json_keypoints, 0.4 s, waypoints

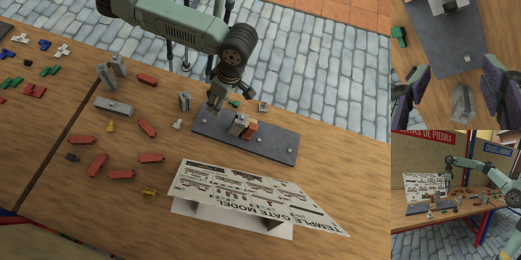R 616 338 175, 1 0 -100, 97 -24 0, 59. Base. Camera 959 376 761, -35 -11 -93, -41 91 5
{"arm": {"points": [615.1, 337.9, 295.1, 577.3, 347.6, 174.9, 654.2, 328.9, 175.3]}, "base": [0.0, 0.0, 0.000]}

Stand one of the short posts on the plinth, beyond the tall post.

{"arm": {"points": [601.3, 206.5, 257.6, 570.3, 233.2, 137.6, 632.3, 179.5, 137.6]}}
